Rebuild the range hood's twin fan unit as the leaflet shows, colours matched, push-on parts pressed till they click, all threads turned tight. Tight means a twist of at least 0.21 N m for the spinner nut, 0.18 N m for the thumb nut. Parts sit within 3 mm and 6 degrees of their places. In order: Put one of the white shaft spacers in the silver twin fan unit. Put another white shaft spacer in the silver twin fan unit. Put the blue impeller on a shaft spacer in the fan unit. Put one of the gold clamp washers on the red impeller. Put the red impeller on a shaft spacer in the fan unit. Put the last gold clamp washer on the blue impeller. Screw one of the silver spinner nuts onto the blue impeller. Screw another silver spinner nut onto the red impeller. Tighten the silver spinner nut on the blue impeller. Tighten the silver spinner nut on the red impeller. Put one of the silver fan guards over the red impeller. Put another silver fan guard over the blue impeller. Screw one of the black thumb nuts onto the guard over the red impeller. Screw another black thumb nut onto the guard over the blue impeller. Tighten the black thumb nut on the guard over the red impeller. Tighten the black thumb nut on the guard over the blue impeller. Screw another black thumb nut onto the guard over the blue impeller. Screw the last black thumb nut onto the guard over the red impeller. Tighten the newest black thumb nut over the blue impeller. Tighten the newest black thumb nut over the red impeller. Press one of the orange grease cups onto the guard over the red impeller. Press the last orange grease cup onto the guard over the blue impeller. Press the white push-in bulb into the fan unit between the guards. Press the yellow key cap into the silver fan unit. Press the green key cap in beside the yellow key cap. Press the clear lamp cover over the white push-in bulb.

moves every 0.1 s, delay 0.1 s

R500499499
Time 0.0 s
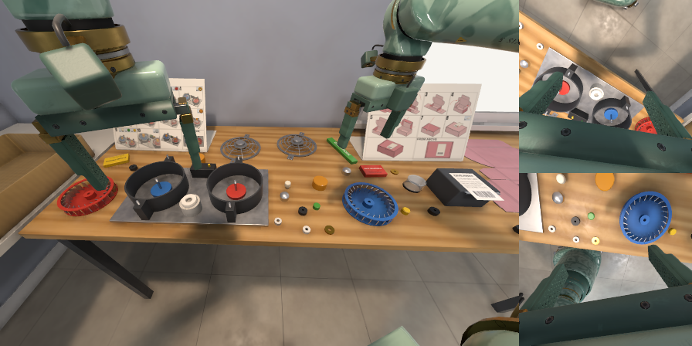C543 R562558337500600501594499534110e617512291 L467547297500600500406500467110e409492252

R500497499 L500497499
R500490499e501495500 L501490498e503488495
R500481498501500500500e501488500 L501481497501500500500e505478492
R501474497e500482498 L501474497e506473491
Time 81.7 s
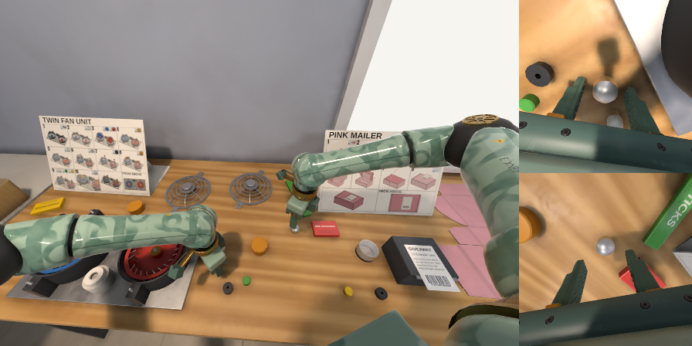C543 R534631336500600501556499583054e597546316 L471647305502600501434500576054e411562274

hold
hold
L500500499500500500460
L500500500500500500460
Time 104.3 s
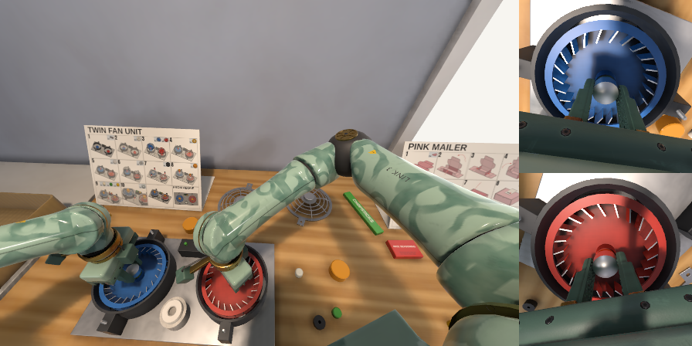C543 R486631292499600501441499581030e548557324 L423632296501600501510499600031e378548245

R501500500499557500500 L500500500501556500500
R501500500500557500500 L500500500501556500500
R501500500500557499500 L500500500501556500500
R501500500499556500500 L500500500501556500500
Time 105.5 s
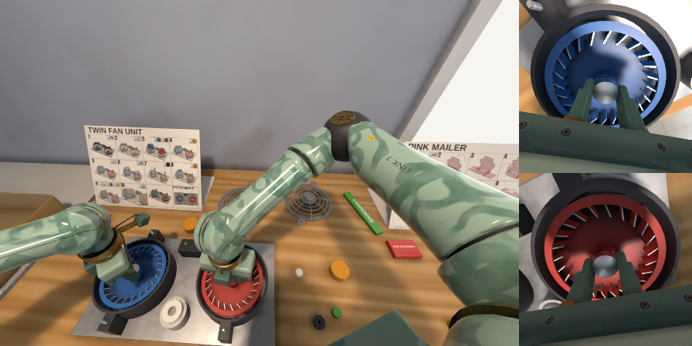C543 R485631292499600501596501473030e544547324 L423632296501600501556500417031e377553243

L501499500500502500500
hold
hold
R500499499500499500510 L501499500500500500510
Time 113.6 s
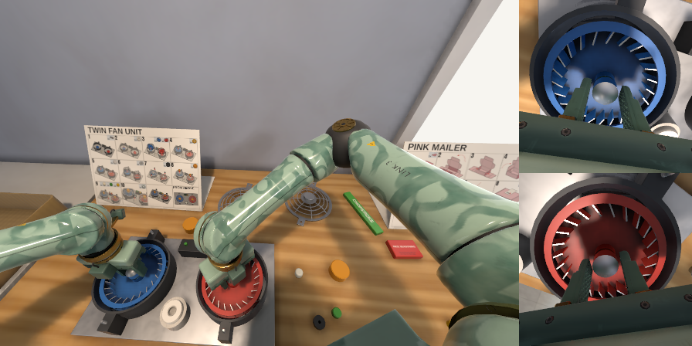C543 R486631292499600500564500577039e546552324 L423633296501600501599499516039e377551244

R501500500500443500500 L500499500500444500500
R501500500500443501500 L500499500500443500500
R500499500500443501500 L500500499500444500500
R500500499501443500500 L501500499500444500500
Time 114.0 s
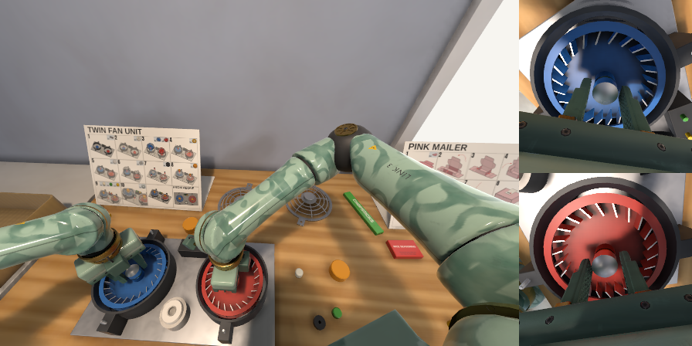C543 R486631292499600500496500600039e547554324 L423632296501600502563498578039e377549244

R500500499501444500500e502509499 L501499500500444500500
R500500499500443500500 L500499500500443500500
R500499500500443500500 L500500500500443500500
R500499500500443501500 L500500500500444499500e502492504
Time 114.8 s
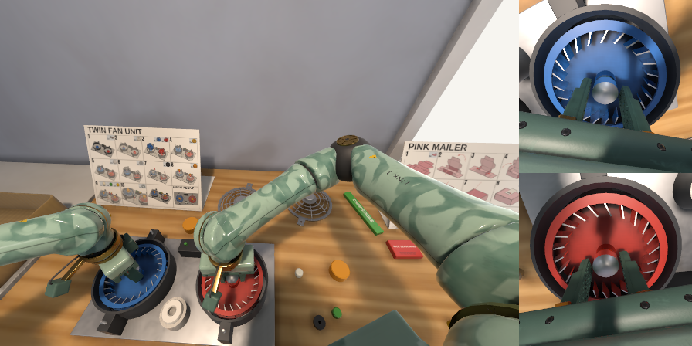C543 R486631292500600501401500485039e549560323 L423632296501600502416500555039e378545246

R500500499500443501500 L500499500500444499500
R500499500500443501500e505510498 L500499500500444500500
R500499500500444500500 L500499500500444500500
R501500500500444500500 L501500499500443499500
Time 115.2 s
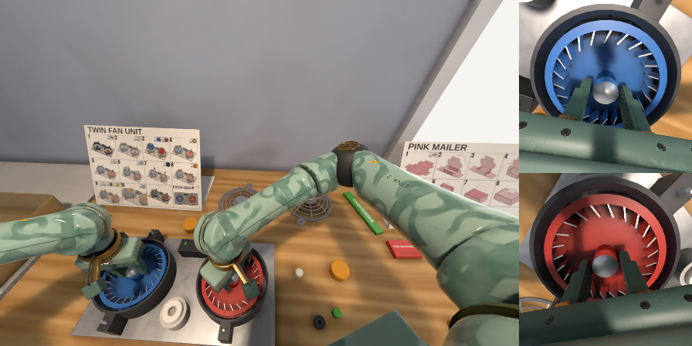C543 R486631292499600500446500416039e550563322 L423632296501600502403501475039e379543247

R500500499500443501500 L500500499500443499500
R500500500500442501500 L500499500500443500500
R501499500501447500461 L500499500500448500461
R501499500501467500500 L500500500500467500500
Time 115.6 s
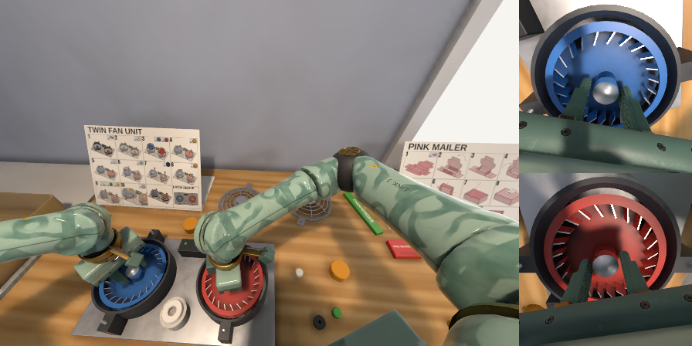C543 R486631293499600500526500404039e551566322 L423632296501600501454502411039e379541248

R500500500500488500500 L500499500500488500500
hold
R500500499500504500500 L500499500500504500500
R500500499500524500500 L500499500500524500500
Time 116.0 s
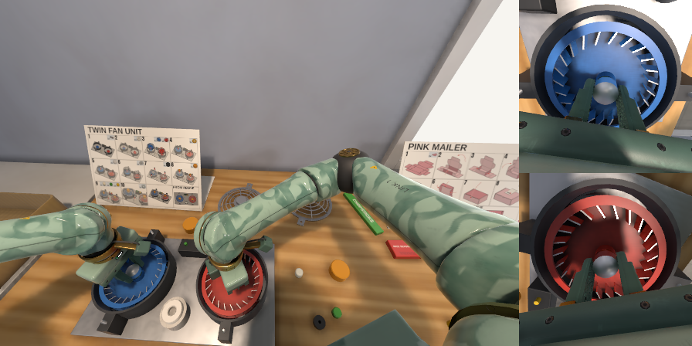C543 R486631293499600501544501410031e551567322 L423632296501600501472501404031e379541249

R500500499500545500500 L500499500500544500500e500500500
R500500500500555500500 L500499500500554500500
R500500500500556500500e499496501 L500499500500556500500
R500500500500556500500 L500499500500557500500
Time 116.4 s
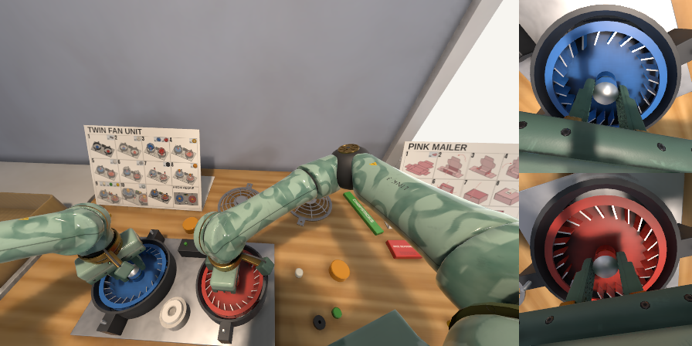C543 R486631292499600501481501402031e551565322 L423632296501600501420502440031e379541248

R500500500500557500500 L500499500500557500500
R500500500500557500500 L500499500500556501500
R500500500500558500500 L500499500500556501500
R500500500500558500500 L500499500500557500500
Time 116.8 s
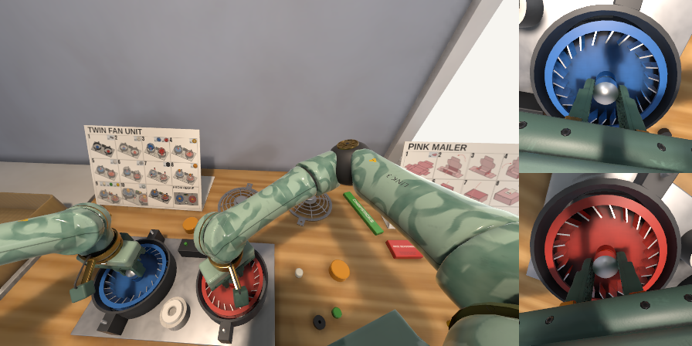C543 R486631292499600501414500448031e550562323 L423632296501600501402501519031e379544247

R500500500500557500500 L500499500500557500500
R500500500499557500500 L500499500500557500500e500501500
R500500500499556500500 L500499500501556500500
R500500500500557500500e499496501 L500499500501556500500
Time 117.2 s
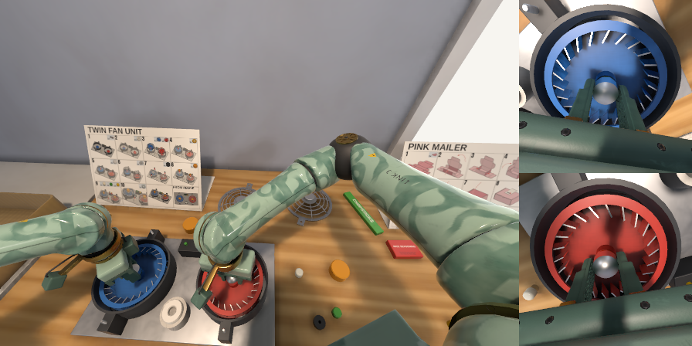C542 R486631292499600500404499529031e549559323 L423632296501600501448500586031e378546246

R501500500500557500500 L500499500501557501500
R501500500500557500500 L500499500501556501500
R501500500500557499500 L500499500500557501500
R501500500500557499500 L500499500500556500500
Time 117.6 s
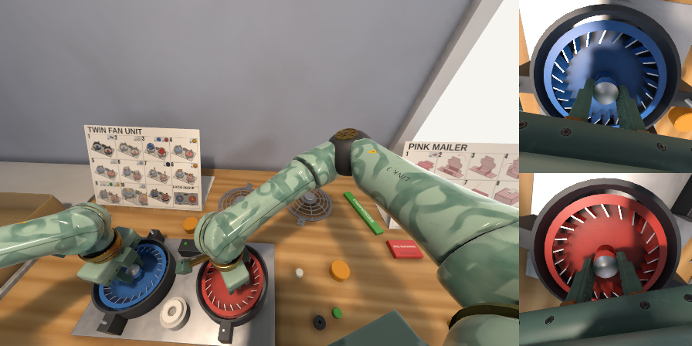C543 R486631292499600500458499591031e548556324 L423632296501600501529499596031e378548245

R501500500500557500500 L500499500501557500500
R501500500499557500500 L500499500501557500500e500502499
R501500500499557500500 L500500500501556500500
R501500499499557500500e498496500 L500499500500556500500
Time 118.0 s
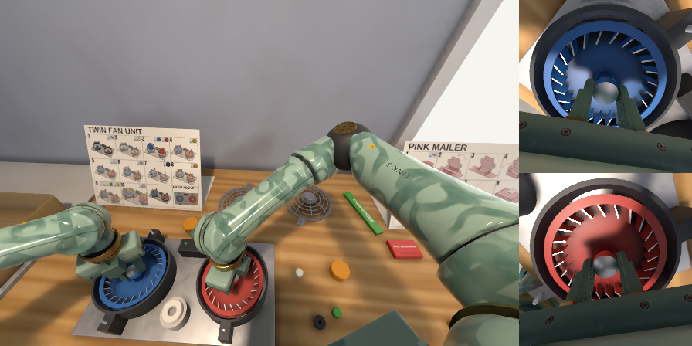C542 R485631292499600501550500587031e546552324 L423633296501600501594499533031e377550244

R501500499499557500500 L500499500500556500500
R501500499499557500500 L500499500500556500500
R501500499499557500500 L500499500501556500500
R501500499499556500500 L500499500501556500500e500501499
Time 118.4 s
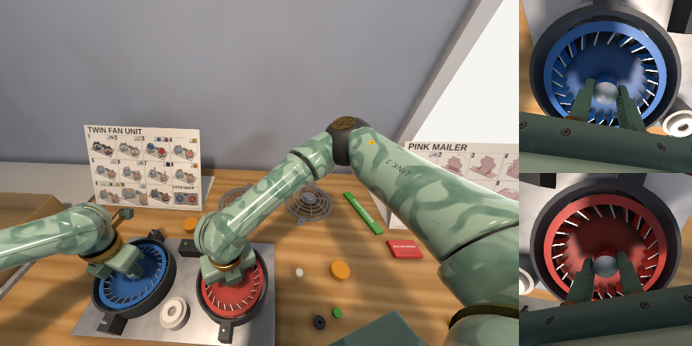C543 R486631292499600501595501530031e545550324 L423632296501600501592499462031e377552244

R500500499499553500500 L500500500500553500500
R500500499499533500500 L500499500500533500500
R500500499500512500500 L500499500500512500500
R500500499500502500500
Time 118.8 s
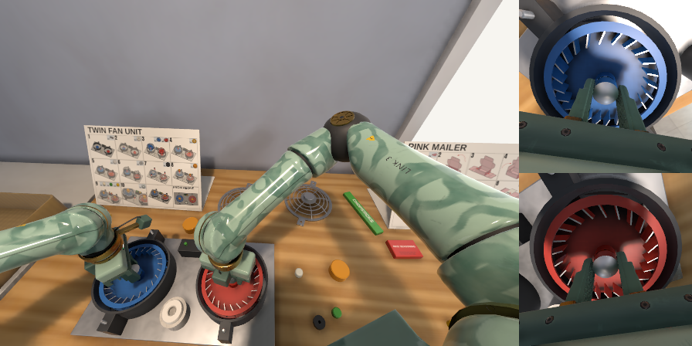C543 R485632292499600500596501471031e544548324 L423633296501600501554500416031e377553243

hold
R500500499500500500510 L500499500500500500510
R500500499500500500508 L500499500500500500509
hold
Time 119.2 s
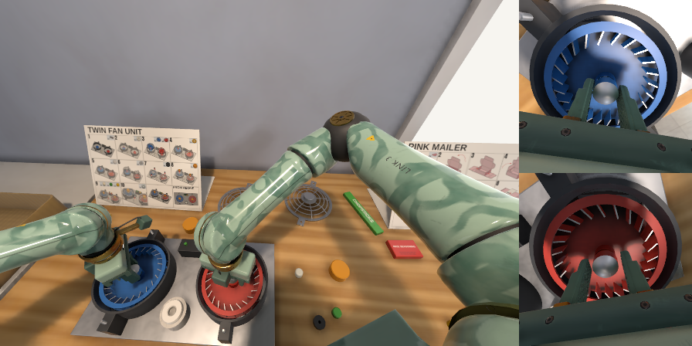C543 R486632292499600500595501470039e544548324 L423632296501600501554500416040e377553243

L501500499
R500499500500496500500 L501500499500496500500
R500499500500476500500 L501500499500476500500
R500499500500455500500e505509500 L500500500500455500500
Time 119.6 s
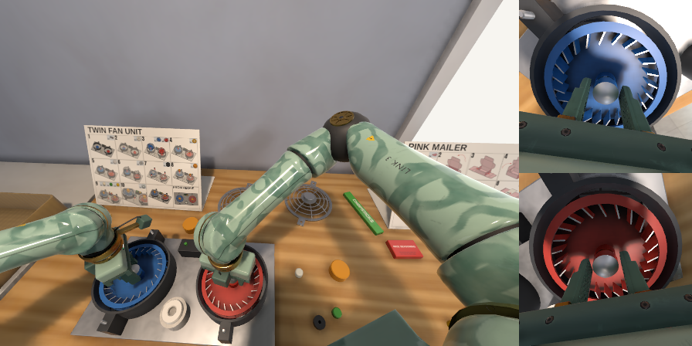C543 R485632292499600500597501476039e544548324 L423633296501600501559500419040e377553243

R501500500500445500500 L500500500500445500500
R501500500500442500500 L500499500500443500500
R500500500500442500500 L501499499500443500500
R500500499500443500500 L500499499500443500500
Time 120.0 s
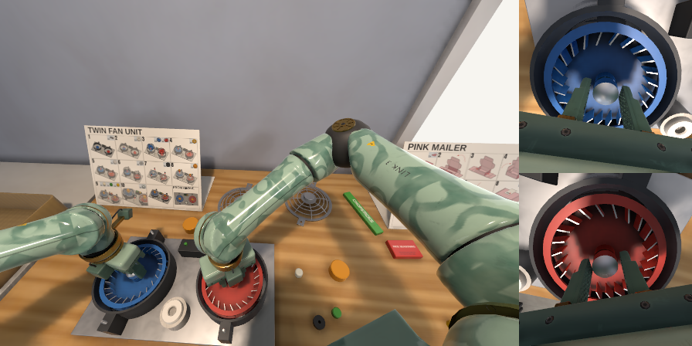C543 R486632292499600500584500554039e545551324 L423633296501600501599499486040e377552244

R500499499500443501500 L500500500500443500500
R500499500500442501500 L500500500500443500500
R500500500500442500500 L501500500500443500500e501493504
R500500499501442500500 L501499499500443500500
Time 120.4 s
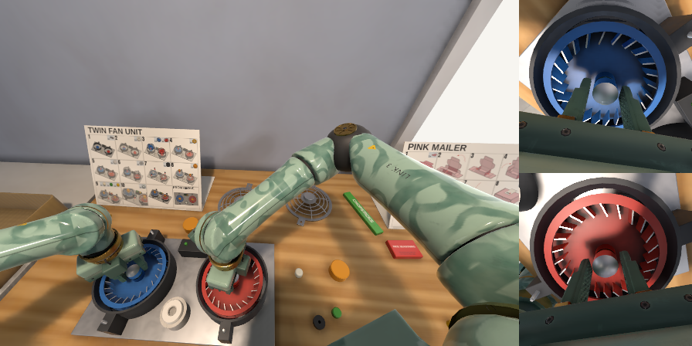C543 R486632292499600500516500599039e547554324 L423633296501600501577498564040e377551244

R500500499501442500500 L500499500500443500500
R501499500500443500500e504509499 L500499500500443500500
R501499500500443500500 L500500499500443500500
R500500500500442501500 L501500499500442500500
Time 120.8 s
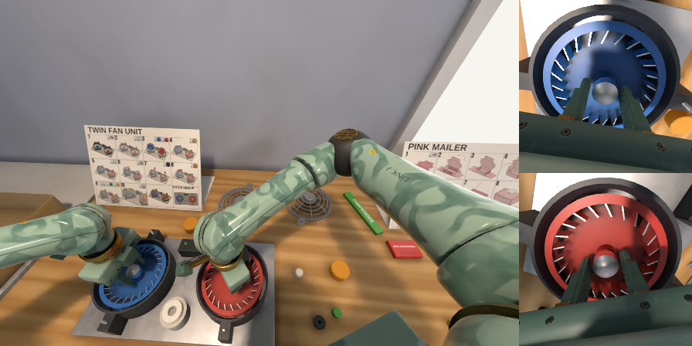C543 R486631292500600500428500570039e548558323 L423633296501600502492499600040e378547246

R500500500500443501500 L500499500500443499500
R500500500500443500500 L500499500500443499500
R500500499501443500500 L500500499500443500500
R500500499501443501500 L500500499499443500500e502493504
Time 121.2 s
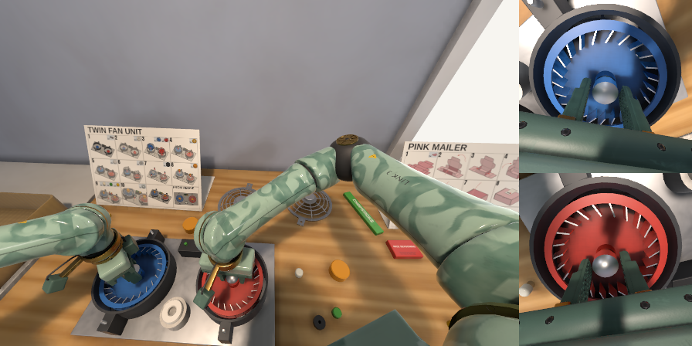C543 R486632292500600500400500503039e549560323 L423633296501600502427500568040e378546246

R501499500500442501500 L500499500500443500500
R501499500500442500500 L501499500500443500500
R500500500500442500500e502510498 L501500499500443499500
R499500499500443500500 L500499500500443499500
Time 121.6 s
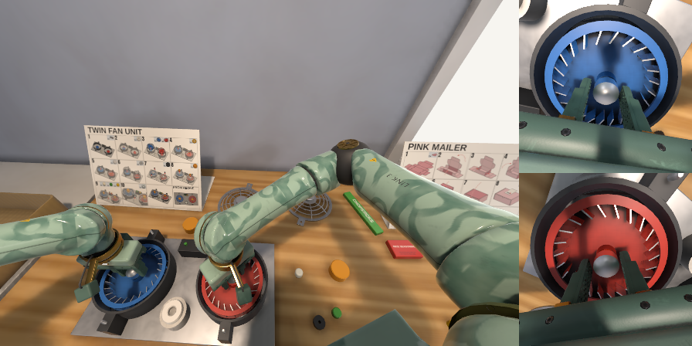C543 R486632293499600500432500427039e550562323 L423633296501600501400501491040e379544247

R500500500500443501500 L500499500500442500500
R500499500500443501500 L500499500500443500500
R501500500501442500500 L500499500500443500500
R500500499501446500461 L500500499500447500461
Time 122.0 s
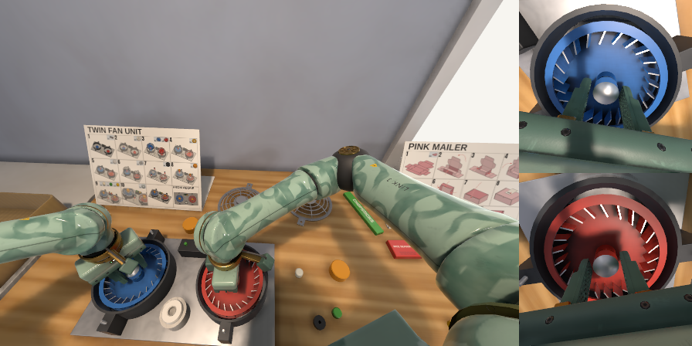C543 R486632293499600501520501402039e551566322 L423632296501600501450501414040e379541248

R500500499500466500500 L500500499500466500500
hold
R500499500500498500500
R500499500500504500500 L501499500500504500500e500497500
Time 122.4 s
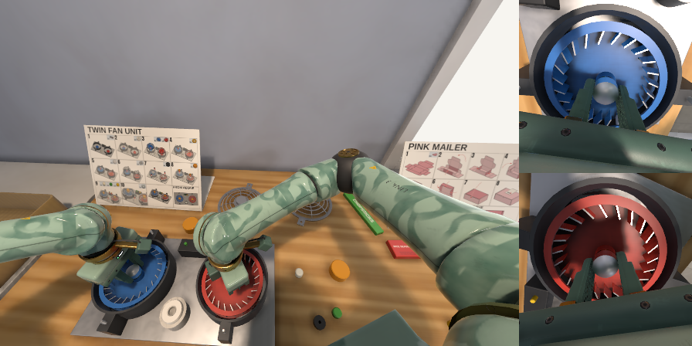C543 R486632292500600501549501413031e551567321 L423633296501600501478501403030e380541249

R500499500500525500500 L501499500500525500500e500499500
R500499500500547500500 L501499500500547500500
R500499500500558500500 L501499500500558500500
R500499500500560500500e500496501 L501499500500559500500
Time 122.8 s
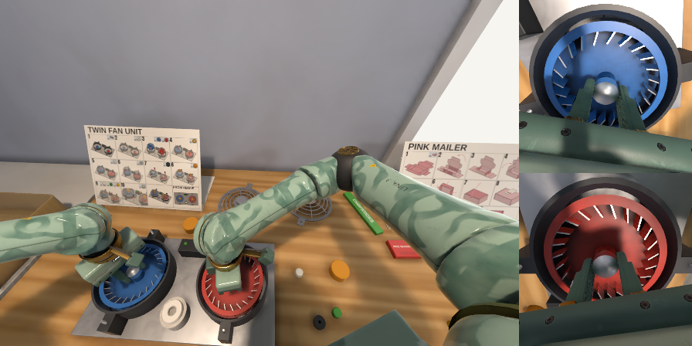C543 R486632292500600501494501400031e551565322 L423633296501600501429501430030e379542248

R500499500500560500500 L500499500500559500500
R500499500500560500500 L500499500500559500500
R500499500500560500500 L500499500500559500500e498503497
R500499500500560500500 L500499500500560500500
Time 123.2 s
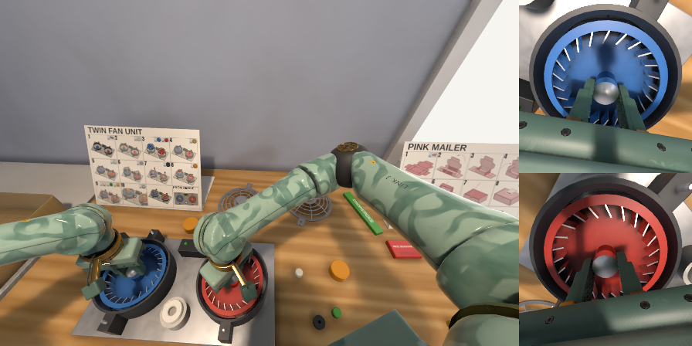C543 R486632293500600501419500442031e550563323 L423633296501600501401501510030e379545247

R500499500500559500500 L500499500500560500500
R500499500500560500500 L500499500500560500500
R500499500500560500500 L500499500500559500500
R500499500500560500500 L500499500500559500500e499503498
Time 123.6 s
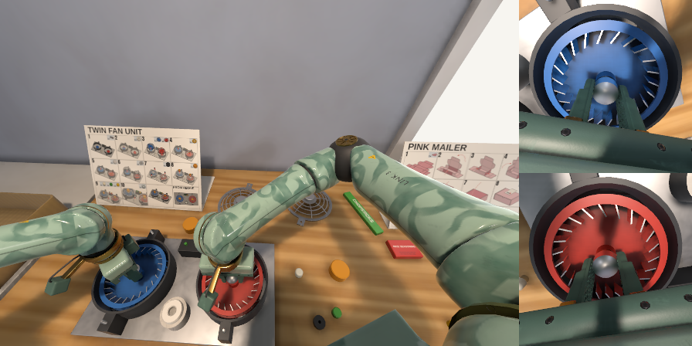C543 R486632292499600501403499526031e549559323 L423633296501600501445500583030e378547246

R500499500500560500500 L500499500500559500500
R500499500500560500500 L500499500500559500500
R500499500500557500500e499496501 L500499500501556500500
R500499500500553500500 L500499500501552500500e499501498
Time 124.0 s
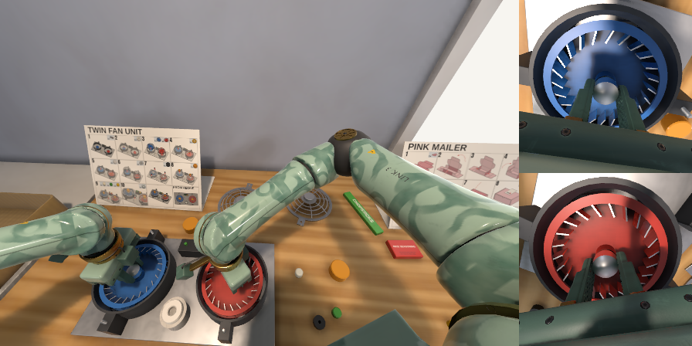C543 R486632292499600500458499591031e548556324 L423633296501600501527499596030e378549245

R500499500500546500500 L500499500500546500500
R500499500500541500500 L500499500501541500500
R500499500500538500500 L500499500501538500500
R500499500500538500500 L500499500500538500500
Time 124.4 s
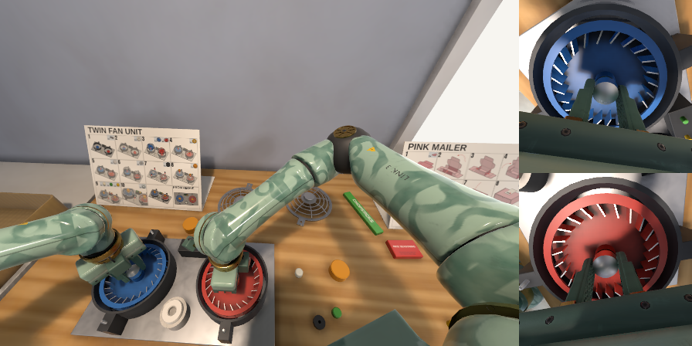C543 R486632292499600501512500599031e547555324 L423633296501600501574498568030e378549245

R500499500500538500500 L500499500500538500500
R501499499500538500500 L500499500501538500500
R501499499500538500500 L501499499501538500500
R501499499500536500500 L501499498500536501500
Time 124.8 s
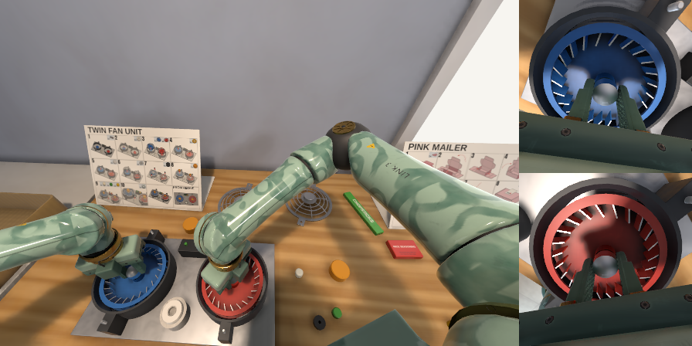C543 R486632292499600501562500579030e546553324 L423633296501600502598498520031e377551244

R500499500500524500500 L500499499500523500500
L500499500500510500500
hold
hold
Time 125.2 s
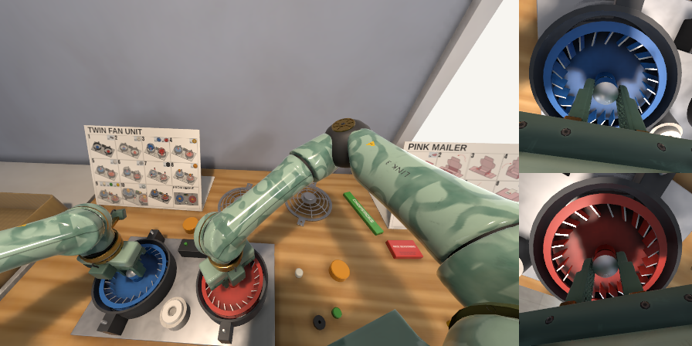C543 R486632292499600500581500559031e545551324 L423633296501600501600499492031e377552244

hold
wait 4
R500500499500509500500 L499499500500508500500e500497501
R500500499500517500500 L499499500500516500500
R500500499500521500500 L499499499500520500500
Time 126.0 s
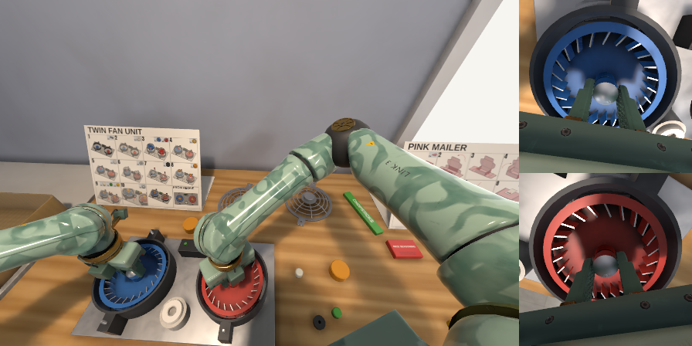C543 R485632292499600501585500553031e545551324 L423633296501600501599499485031e377551244

R500500500500520500500 L499499499500520500500
R500499500500513500500 L499499499500513500500
hold
hold
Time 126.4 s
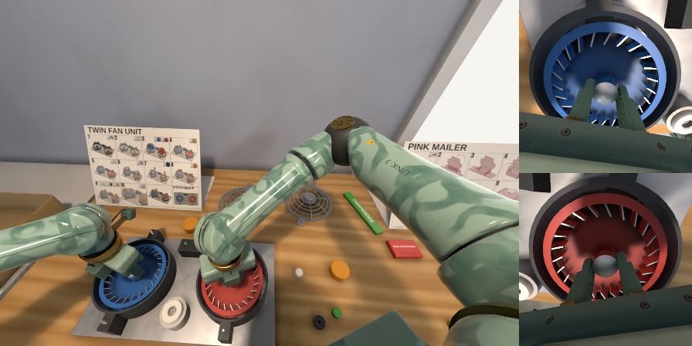C543 R485632292499600500595501532031e545550324 L423633296502600501594499465030e377552243

hold
hold
R500499500500508500500 L499499499500510501500
R500499500500517500500 L499499499500518501500
R500499499500521500500e501501500 L499499500500521500500
